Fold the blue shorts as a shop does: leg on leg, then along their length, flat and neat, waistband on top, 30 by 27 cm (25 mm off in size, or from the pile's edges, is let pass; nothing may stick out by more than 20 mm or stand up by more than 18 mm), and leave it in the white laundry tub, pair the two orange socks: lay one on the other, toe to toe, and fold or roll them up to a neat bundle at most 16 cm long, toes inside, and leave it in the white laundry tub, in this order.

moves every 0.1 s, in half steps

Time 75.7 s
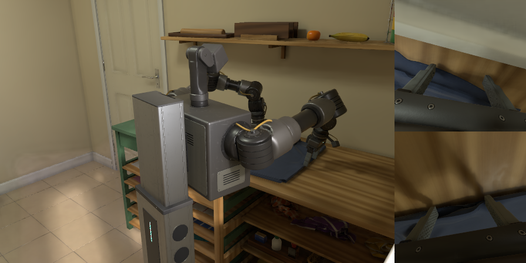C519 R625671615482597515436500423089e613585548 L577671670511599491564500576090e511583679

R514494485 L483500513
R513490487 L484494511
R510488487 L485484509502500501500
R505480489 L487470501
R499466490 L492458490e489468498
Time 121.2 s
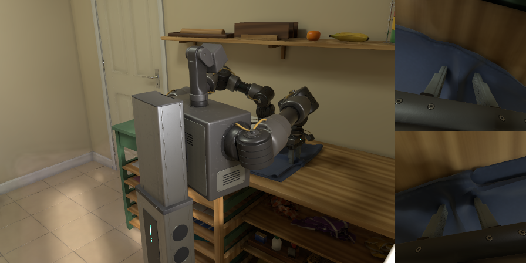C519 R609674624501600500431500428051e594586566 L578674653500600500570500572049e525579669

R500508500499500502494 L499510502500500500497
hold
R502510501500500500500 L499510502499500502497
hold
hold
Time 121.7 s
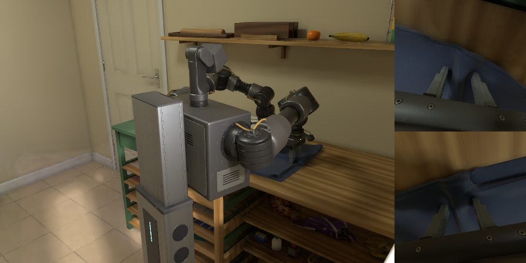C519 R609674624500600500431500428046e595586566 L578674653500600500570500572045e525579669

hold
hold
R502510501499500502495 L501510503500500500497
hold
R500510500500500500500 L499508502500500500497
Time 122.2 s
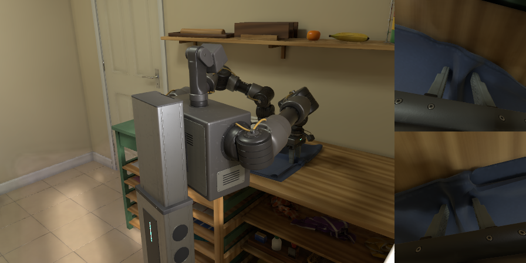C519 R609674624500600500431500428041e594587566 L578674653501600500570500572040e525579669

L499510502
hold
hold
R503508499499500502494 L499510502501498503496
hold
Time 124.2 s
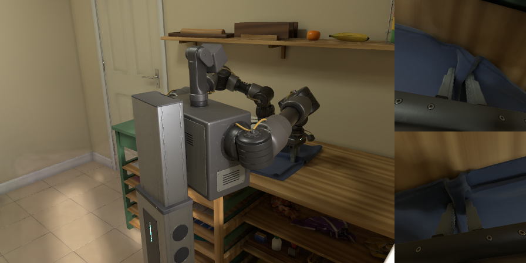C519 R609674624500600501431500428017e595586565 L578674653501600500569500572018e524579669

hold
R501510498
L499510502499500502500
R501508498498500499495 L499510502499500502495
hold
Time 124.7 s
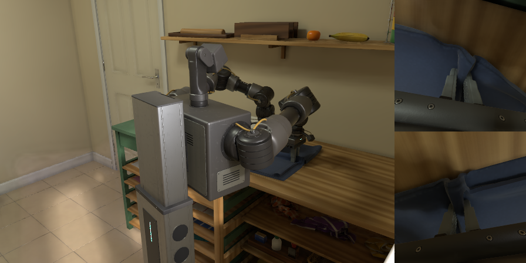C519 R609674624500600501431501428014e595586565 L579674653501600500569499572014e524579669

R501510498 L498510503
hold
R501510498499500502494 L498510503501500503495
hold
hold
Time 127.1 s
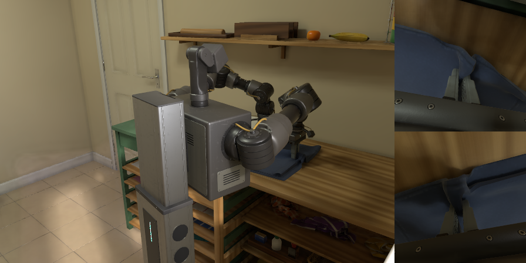C519 R609669624501600501430501428011e596582564 L578669653501600501570499572008e523576669

R501472498 L497474501
R501470498 L497472501503500499500
R499470497501500498500 L498470499
R499470497 L498470499503500499500
R501468498501500498500 L500468500501500498500
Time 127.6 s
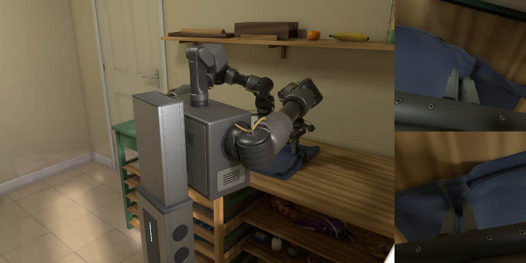C519 R608661624502600502431503428011e596577562 L578661653502600502570497572008e522571669

R501466498 L498466499501500498500
R501466498503500499500 L498466499
R499464497 L498466499503500499500
R499464497501500498500 L498466499
R499464497501500498500 L498466499503500499500e491470492
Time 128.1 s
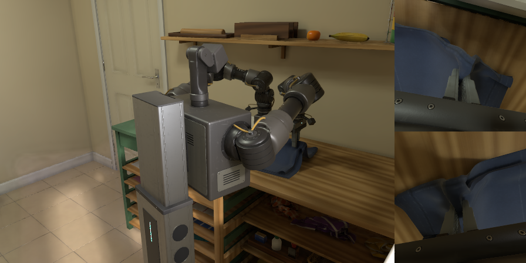C519 R608654623503600503431504428010e596572561 L578654653503600503569496572008e520566668

R498464499501500498495 L497464501501500498500e491460487
R499462497501502498495 L498464499501500498500e491456485
R501462498501502498495e491466492 L498462499e490462486
R499462497501500498500e487462490 L498462499503500499500
R499462497e487464490 L498462499503500499500
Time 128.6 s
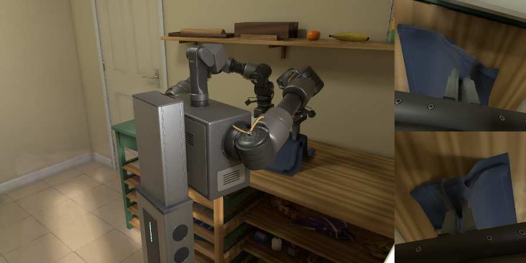C519 R608644623504600504430506428008e594564559 L578644653505600504569494572008e517557665

R499462497501500498500 L497464498503500499500
R501464498502500497500 L498464499501500498500
R501464498 L498464499501500498500
R498464499501500498500 L498464499
R498462499501500498500 L497462501503500499500e489468484
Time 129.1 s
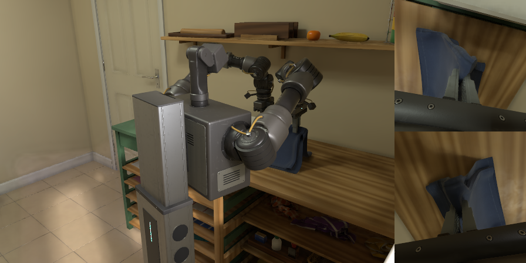C519 R608635623506600506431508428008e592558557 L577635653506600505569492572008e515552664

R499464497 L498464499503500499500e488460478
R499464497501500498500 L498464499504500498500e489464479
R499464497 L498466499
R500466500503500499500e485470490 L498466499
R500468500501500498500 L498468499501500498500
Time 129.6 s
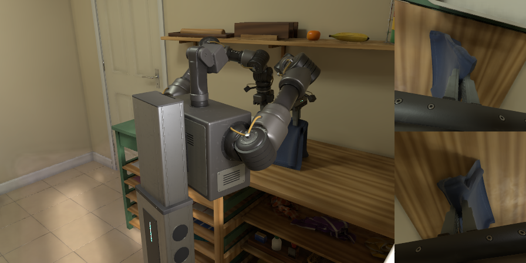C519 R608627623507600507431509429008e589553556 L577628652507599507569490572008e512545660

R499468497501500498500 L497468498
R499468497501500498500 L498468499503500499500
R499470497501500498500 L498470499503500499500
R501470498501500498500 L500472500
R499472497501500498500 L498472499
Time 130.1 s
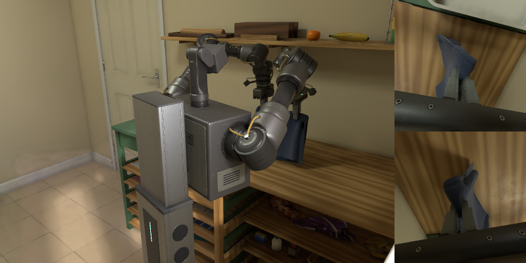C519 R608619623508599508431511429008e586548555 L577620652508599508569488572008e510541658

R498474499501500498500 L497474501503500499500
R498474499 L498474499
R501476498501500498500 L498476499e492480486
R501478498 L498478499e492476483
R499480497501500498500 L498480499501500498500e492478483
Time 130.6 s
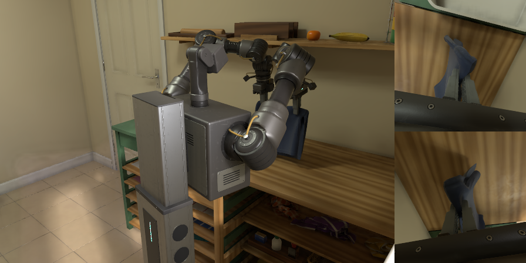C519 R608613623509599509431512429008e583546554 L577614652509599509569487571008e509537655

R499482497 L498482499e492482486
Le495488490
R500494500
hold
hold
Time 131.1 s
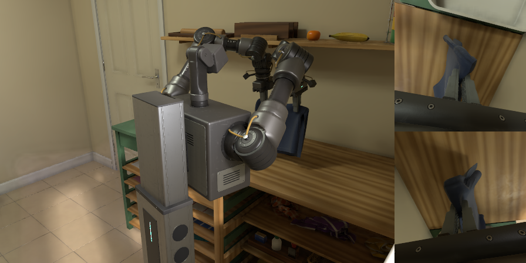C519 R607611622509599509431513429008e582545554 L577611652510599510569486571008e508535653

L500498500
hold
hold
hold
hold
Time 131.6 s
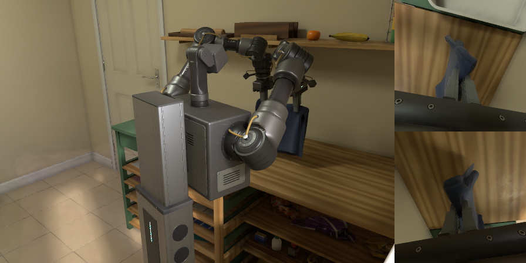C519 R607611622509599509431513429008e582545554 L577611652510599510569486571008e508535653

hold
hold
hold
hold
hold
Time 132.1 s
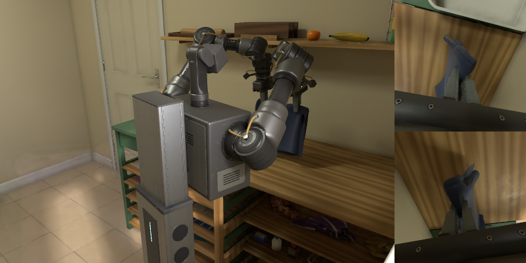C519 R607611622509599509431513429008e582545554 L577611652510599510569486571008e508535653

hold
hold
hold
hold
hold
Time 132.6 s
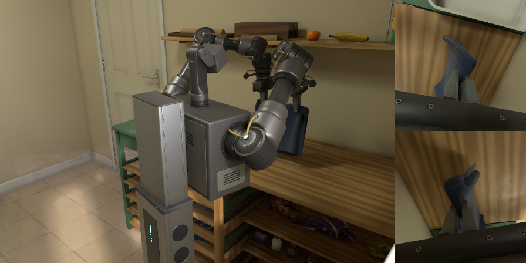C519 R607611622509599509431513429008e582545554 L577611652510599510569486571008e508535653

hold
hold
hold
hold
hold
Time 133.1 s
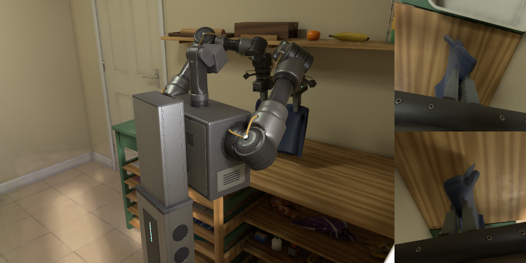C519 R607611622509599509431513429008e582545554 L577611652510599510569486571008e508535653

hold
hold
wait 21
R501494498 L498496499
R501484498e502484497 L498484499e500486500
R499468497e504466498 L500468500e502468501
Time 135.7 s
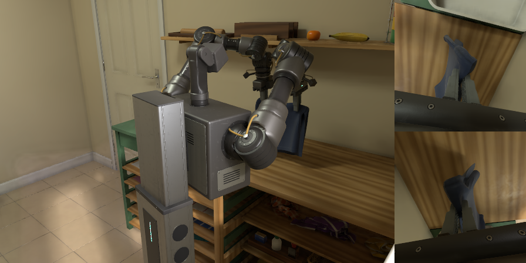C519 R608609623509599509431513429008e582544554 L577609652510599509569486571008e508534653

R499452497e501452498 L500452500e500454500
R498442499e496448500 L498442499e500448496
R500440500e493448500 L497440501e499448494
R500446500e497452501 L497446501e499450497
R500450500e500452500 L497452501e501452498
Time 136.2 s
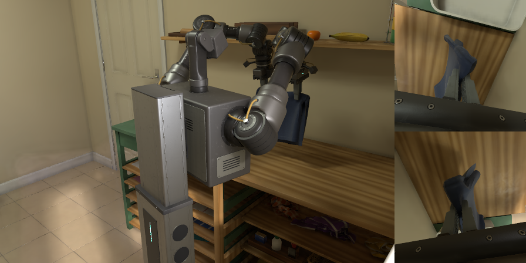C519 R607597622509599509431513429008e581532554 L577597652510599509569486571008e507522652

R501452498e500452500 L500454500e501452498
R501450498e501452498 L500452500e501452498
R499452497e501452498 L498450499e501452498
R498452499e501452498 L498452499e500454500
R500456500e503454499 L498458499e502456501
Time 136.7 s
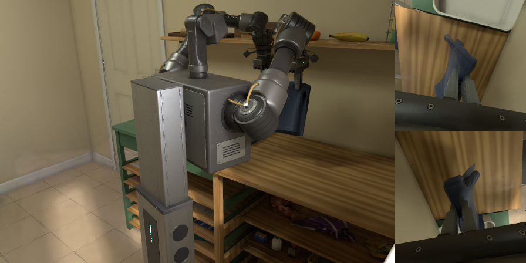C519 R607584622509599509431513429008e581520554 L577584652510599510569486571008e508510652

R500466500e508458498 L499468502e502460504
R501484498 L499482502e502476504
R501494498 L500494500
hold
hold
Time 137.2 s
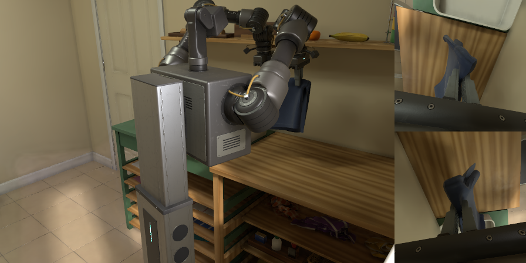C519 R608581622509599509431513429008e583514554 L577582652510599509569487571008e508505653

hold
hold
hold
hold
hold
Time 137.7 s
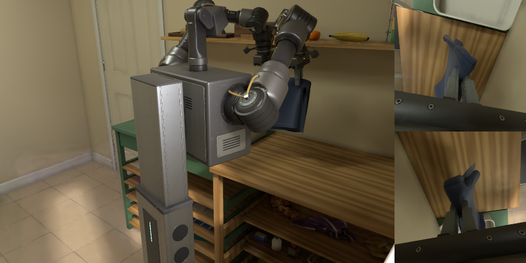C519 R607581622509599509431513429008e582514554 L577582652510599509569486571008e508505653

hold
B500500502
B500500507
B500500513
B500500518
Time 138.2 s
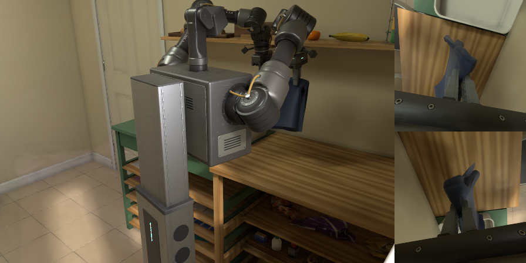C519 R606581624509599509432513428008e582514556 L575582653509599510567486573008e506505654

B500500523
R497498501 L496498502 B500500528
B500500534
B500500539
B500500543
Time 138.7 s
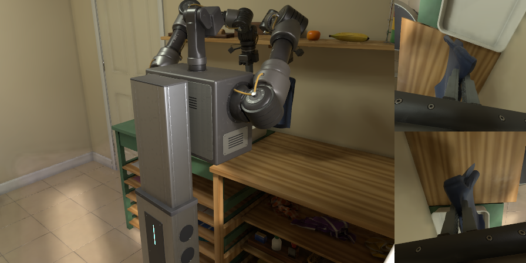C519 R593581639508599510442513419008e579514567 L558581664508599511557486581008e492505655

B500500548
R497498501 L496498500 B500500552
B500500557
B500500561
B500500565
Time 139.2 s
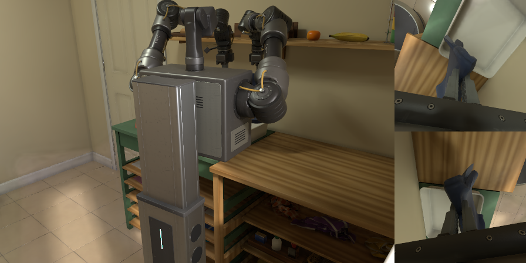C519 R568581659506599512461513409008e570515585 L529581676506599512539486591008e467505653

B500500568
B500500571
B500500574
L498498499 B500500576
B500500579
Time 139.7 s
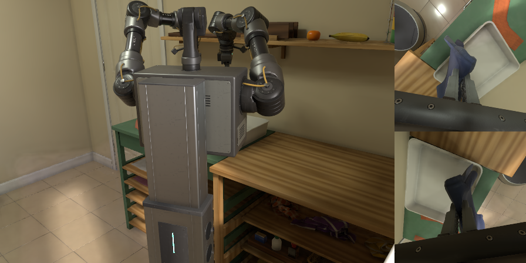C519 R530581677502599513487513402008e553515605 L488581682502599513512486598008e435505643

R498498499 B500500581
B500500584
B500500584
B500500586
L499498497 B500500586
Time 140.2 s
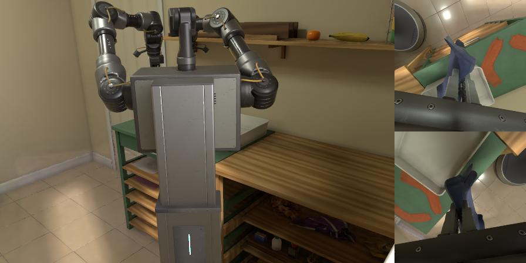C519 R483581683498599513519513403008e527515622 L441581674498599513481487597008e403505621

B500500585
B500500587
B500500587
B500500584
B500500584
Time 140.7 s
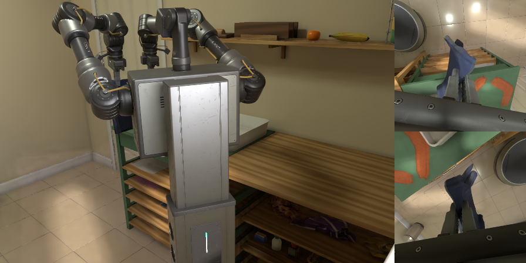C519 R440581675494599512546513412008e497515630 L402581655494599512453486587008e380505589

B500500583
B500500579
B500500578
R503498499 B500500575
B500500572
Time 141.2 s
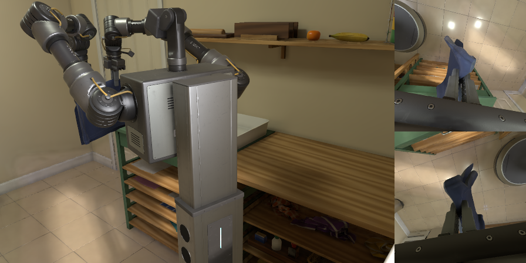C519 R397581652491599509572513432007e468515628 L368581620490599510428486568008e368505555

B500500569
B500500566
B500500562
B500500558
R503498502 L502500501 B500500554
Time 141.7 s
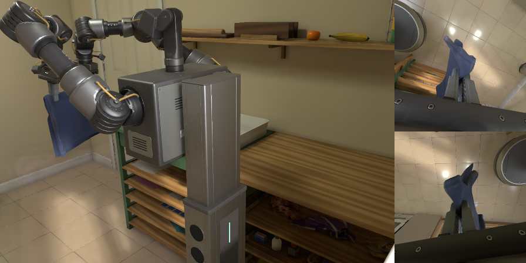C519 R371581627489599507586513451007e445515620 L351581589488599507414486548008e367505525

B500500549
B500500545
L502498501 B500500540
B500500535
B500500531
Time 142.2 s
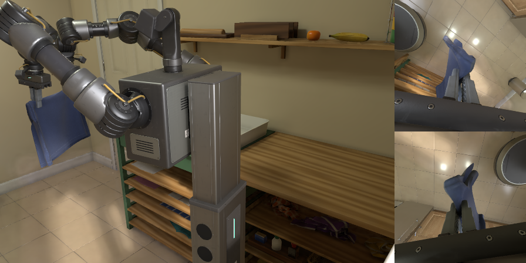C519 R359581609488599505592513464007e432515612 L344582569487599505407486535008e370505505

R503498502 B500500525
L502498501 B500500519
B500500514
R502498504 L502498504 B500500509
hold
